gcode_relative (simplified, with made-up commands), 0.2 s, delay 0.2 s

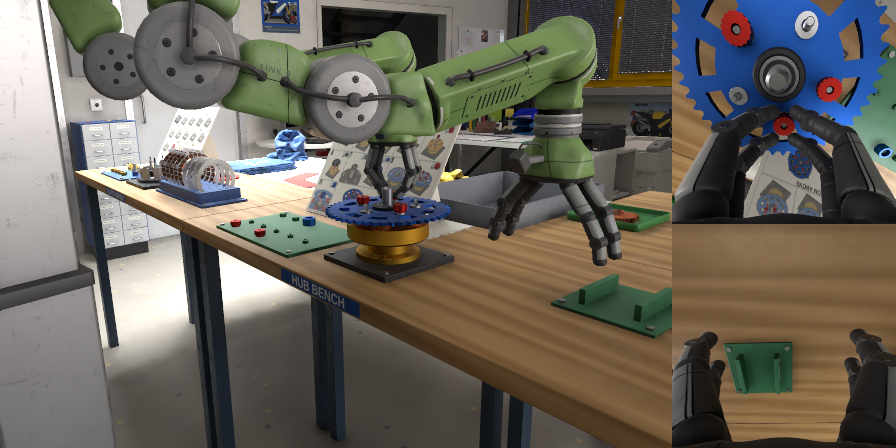R 459 -402 960, 0 0 -100, 16 99 0, 126, tips 19 -81 143, 18 80 143, -18 81 143, -18 -81 143. L 569 -41 979, 0 0 -100, -34 94 0, 10, tips 19 13 147, 18 -13 147, -18 -13 146, -18 13 147. Base. Camera -272 -695 1183, 70 67 -25, 69 -72 -3

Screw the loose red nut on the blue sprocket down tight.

T2 G91 G1 X0.4 Y-0.4 Z0.5 A0.1 B0.1 C25.8 S10.2
